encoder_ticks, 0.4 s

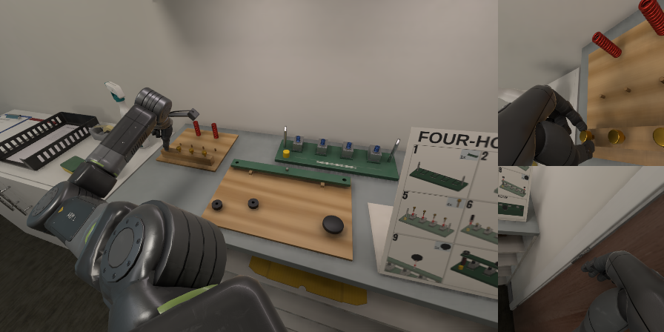R joints 119 82 -64 120 -85 102 -142, 346 -362 312, 0 0 -100, 100 0 0, 96, tips 15 -12 123, 21 106 124, 4 106 125, -13 107 122, -28 104 102. L joints 126 131 -98 96 39 -84 28, 81 783 59, -25 8 -97, -29 -96 0, 5, tips 15 -32 124, 16 -61 125, 7 -44 74, -10 -40 65, -21 -39 59. Torso joints 246. Base. Head 62 39. Camera 70 77 493, 31 69 -66, 88 -47 -7
3398,2980,1319,3413,1082,3211,435,96,15,-12,123,21,106,124,4,106,125,-13,107,122,-28,104,102,3483,3537,931,3139,2490,1098,2367,5,15,-32,124,16,-61,125,7,-44,74,-10,-40,65,-21,-39,59,246,0,0,2048,2755,2494

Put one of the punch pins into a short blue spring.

3398,2980,1319,3413,1082,3211,435,96,15,-12,123,21,106,124,4,106,125,-13,107,122,-28,104,102,3483,3537,932,3139,2490,1098,2367,0,16,-39,122,17,-52,123,7,-43,71,-10,-40,63,-21,-39,59,246,0,0,2048,2754,2493
